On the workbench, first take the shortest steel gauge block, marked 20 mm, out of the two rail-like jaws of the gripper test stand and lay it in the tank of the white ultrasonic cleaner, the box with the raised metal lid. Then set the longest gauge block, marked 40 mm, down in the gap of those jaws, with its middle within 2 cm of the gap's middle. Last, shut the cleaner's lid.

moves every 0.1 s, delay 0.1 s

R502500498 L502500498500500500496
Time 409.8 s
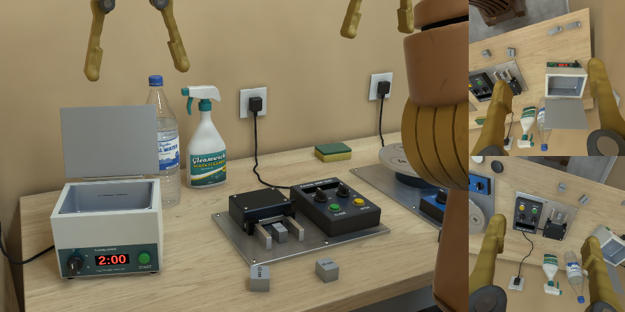C523 R560534452501600500408501460100e632469419 L471538403500600500408500460100e537460364

L505504503500501500500
L511513512501503500500
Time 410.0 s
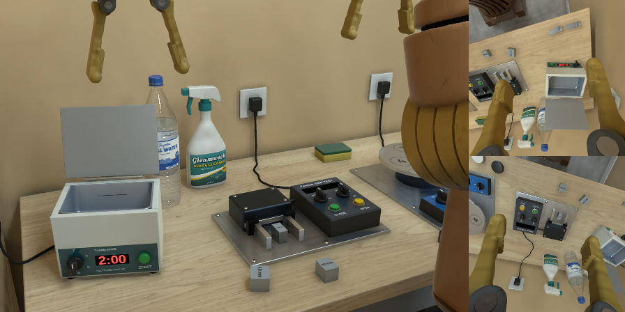C523 R560534452500600500408501460100e632469419 L471538403500600500408500460096e537460364

L519525522502508500500
L525533530503514499494
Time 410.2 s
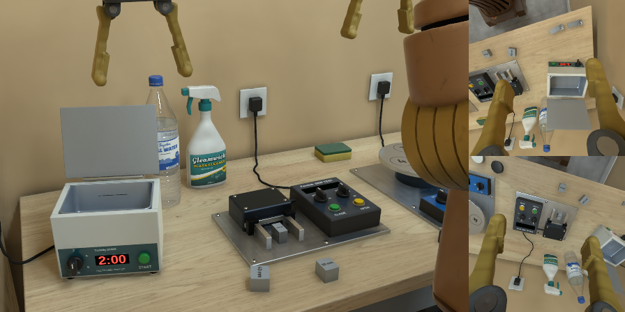C523 R560534452500600500408501460100e632469419 L473541405501600501408501462096e538460365

L528537533504520499500
L529538534505523498495
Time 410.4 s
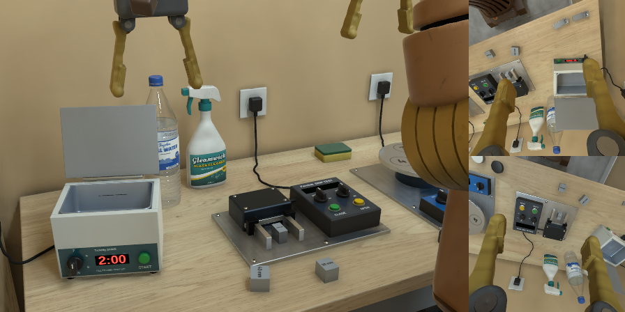C523 R560534452500600500408501460100e632469419 L477546410501600502405502469090e538461366

L529537533506524498500
L529537533506525498495
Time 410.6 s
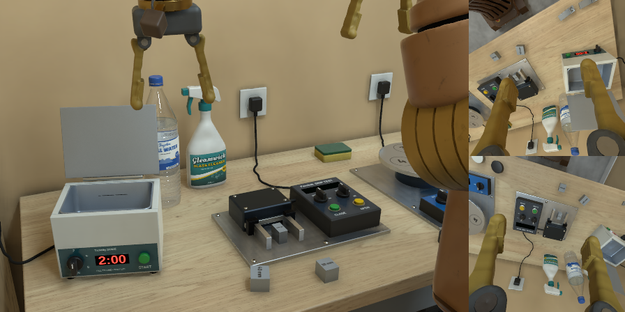C523 R560534452500600500408501460100e632469419 L481553416502600504402503482085e536462368

L529537533506525498500
L529537533506526498495
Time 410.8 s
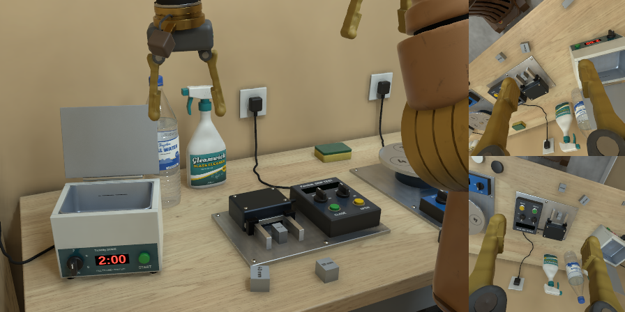C523 R560534452500600500408501460100e632469419 L485559422504600506400505496080e534463369

L528537532506526498500
L528538532506526497494
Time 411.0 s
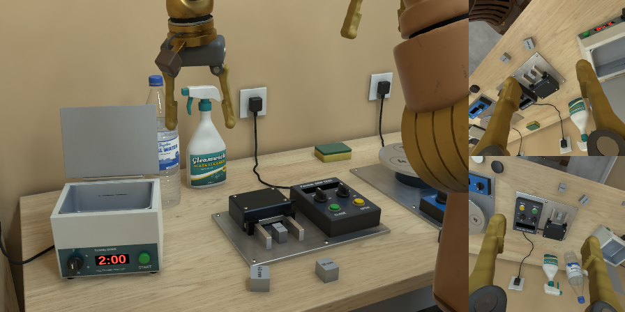C523 R560534452500600500408501460100e632469419 L490565427507599509401506510075e532465372

L528538532506525497500
L528538532506525498495e477536538
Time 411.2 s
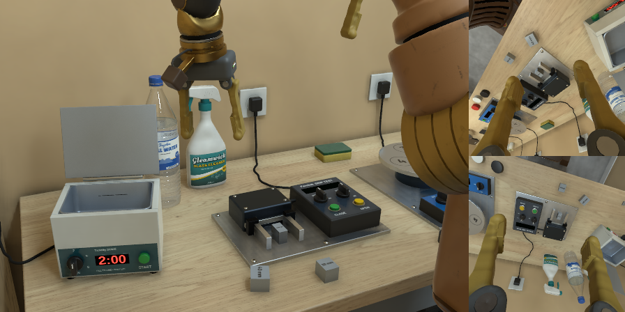C523 R560534452500600500408501460100e632469419 L494571433509599510403507525069e528467374

L528538532507525498500e479538539
L528538532507525498495
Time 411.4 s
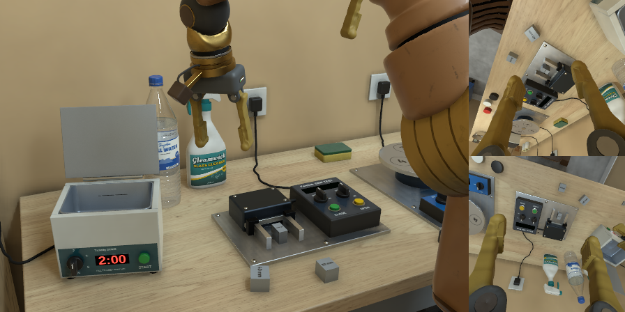C523 R560534452500600500408501460100e632469419 L498577438512599511408507538064e525471378

L527538531506525498500
L527539531506526498496
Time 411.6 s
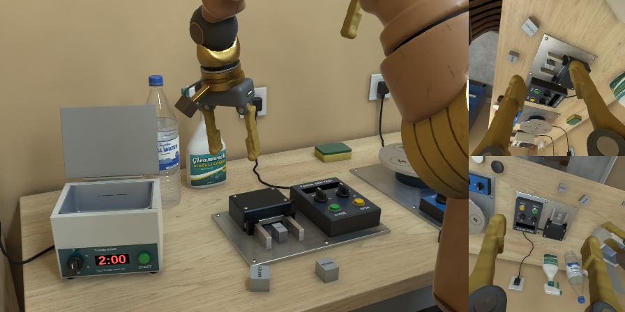C523 R560534452500600500408501460100e632469419 L503584444515598513414506551059e522475382

L527540531506526498500
L527540531506525498500
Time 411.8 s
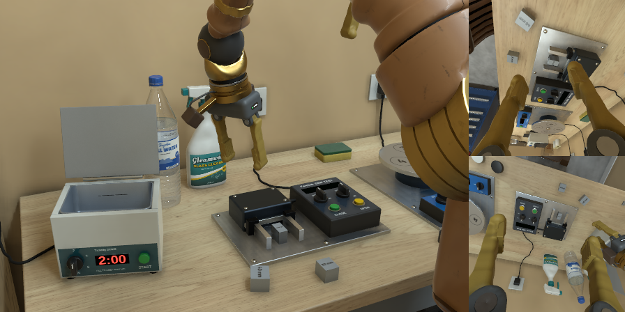C523 R560534452500600500408501460100e632469419 L507590449518597513422506563055e520480386

L527540530506525498500
L526541529506525498500
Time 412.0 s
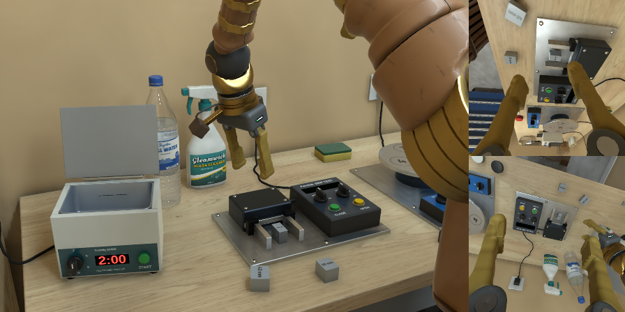C523 R560534452500600500408501460100e632469419 L511596454521597513432505573055e518486391

L526543529506524498500
L525545528506522498500
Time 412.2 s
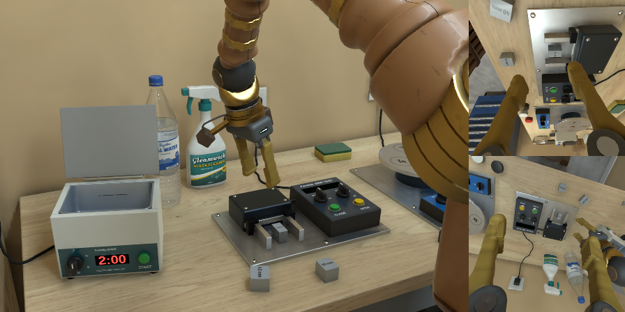C523 R560534452500600500408501460100e632469419 L515603460524596513443503582055e516492395

L522542524505517498500
L516537517503511499500
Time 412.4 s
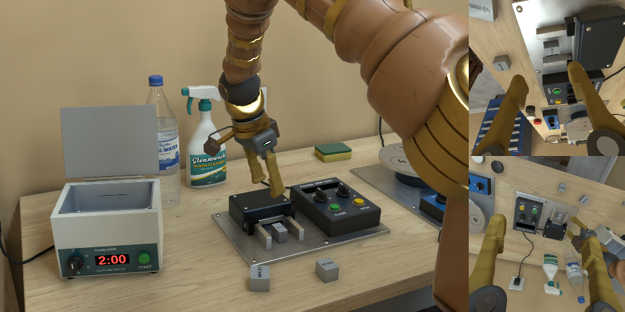C523 R560534452500600500408501460100e632469419 L519610464527596512453502588055e515500400

L510526509502506500500
hold
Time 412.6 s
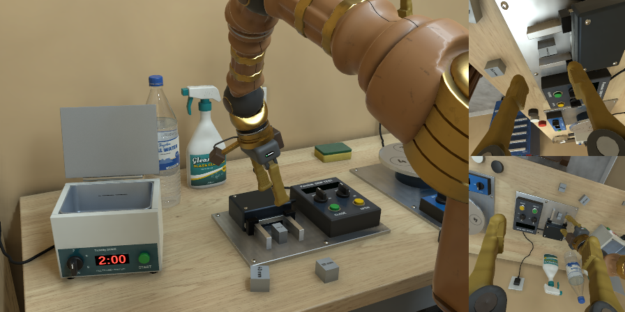C523 R560534452500600500408501460100e632469419 L521616468528595512459501591055e515507403

hold
hold
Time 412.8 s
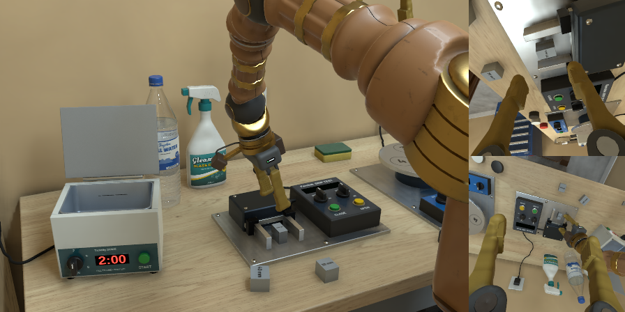C523 R560534452500600500408501460100e632469419 L522619468528595512460500592055e516510404

hold
hold
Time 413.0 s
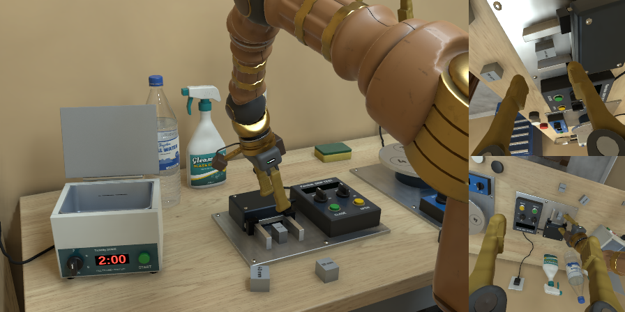C523 R560534452500600500408501460100e632469419 L522619468528595512460500592055e516511405

hold
L501499497
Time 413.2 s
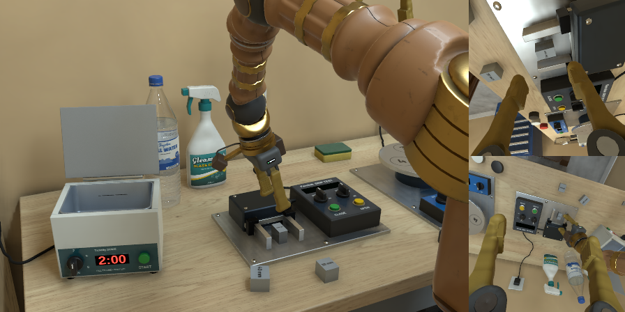C523 R560534452500600500408501460100e632469419 L522619468528595512460500592055e516511405

hold
L501498497
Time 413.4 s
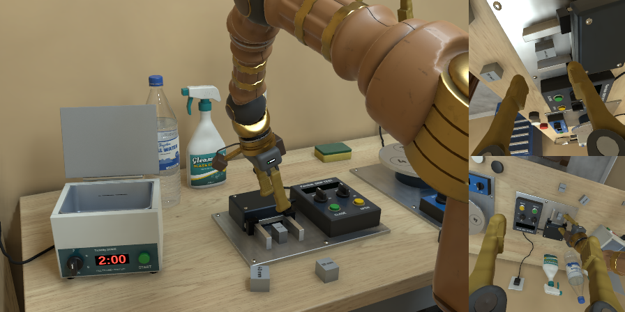C523 R560534452500600500408501460100e632469419 L522619468528595512460500592055e516511405

hold
hold
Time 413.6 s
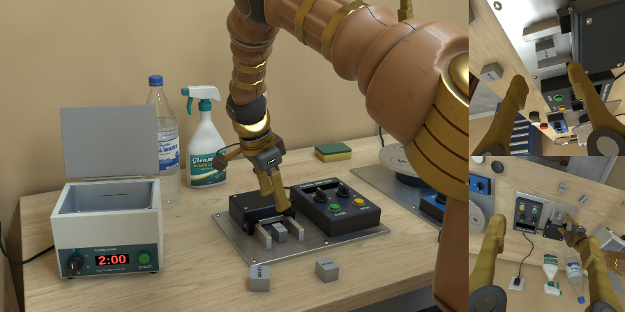C523 R560534452500600500408501460100e632469419 L522619468528595512460500592055e516510405

hold
L506512500500500500490
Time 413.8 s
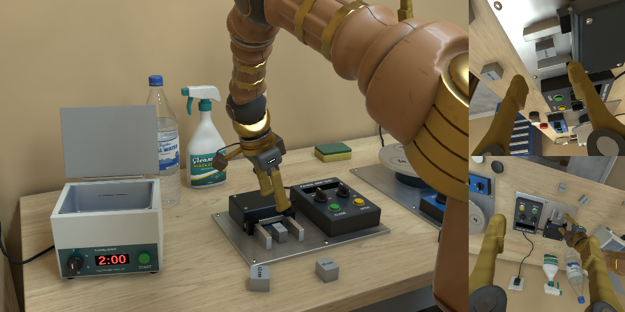C523 R560534452500600500408501460100e632469419 L522619468528595512460500592055e516510404

L510524503
L512537503
